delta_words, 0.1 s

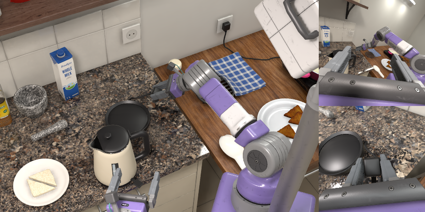R -13 1482 1328, -81 57 15, 18 0 98, 39. L -56 1102 691, 21 7 97, 97 -14 -20, 94. Camera 1544, 0 76 65, 100 0 0

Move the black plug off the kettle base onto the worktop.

R right 2 down 19 away 5 tipaway 0 close 10 L near 1
